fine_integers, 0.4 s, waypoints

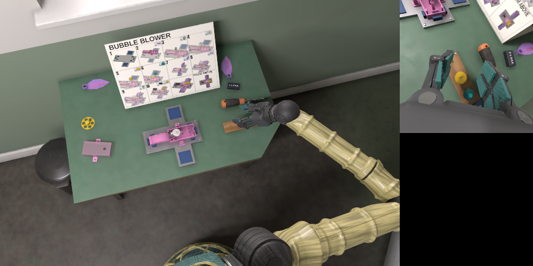R 496 -553 831, 57 28 -77, 45 -89 0, 59. Base. Camera 155 -78 2141, 28 -21 -94, -61 -79 0
49605,-55254,83106,-27431,-6522,-9898,5914,0,0,0

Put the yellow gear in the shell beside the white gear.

49556,-55146,78932,-27442,-6516,-9884,4341,0,1,6
